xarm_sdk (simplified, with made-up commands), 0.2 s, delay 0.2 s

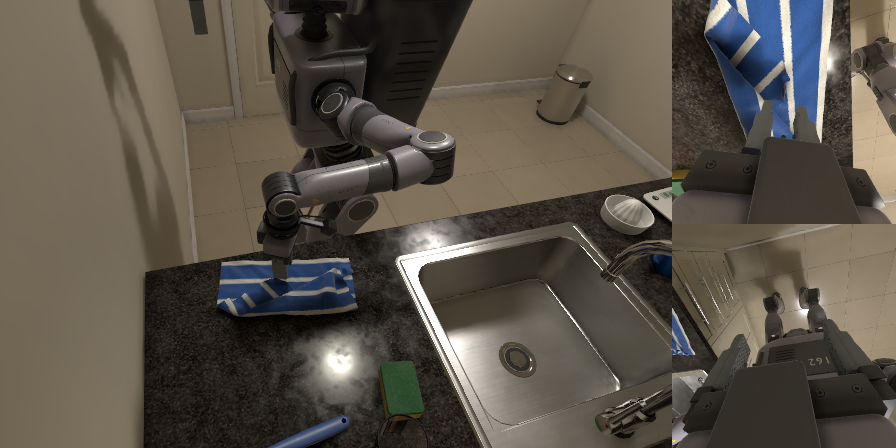R 341 22 1275, 0 0 -100, 0 -100 0, 94. L 258 544 979, 1 -1 -100, -46 -89 0, 28. Camera 346 1049 1677, -24 -63 -74, -96 28 7
right.set_servo_cartesian([340.5, 22.5, 1274.6, -180.0, -0.1, 0.0])
right.set_gripper_position(850)
left.set_servo_cartesian([257.7, 543.6, 979.3, 179.9, -0.7, -27.3])
left.set_gripper_position(257)

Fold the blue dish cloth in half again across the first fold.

right.set_servo_cartesian([340.6, 22.6, 1274.4, -180.0, 0.0, 0.0])
left.set_servo_cartesian([262.4, 542.0, 967.8, 180.0, -0.8, -21.5])
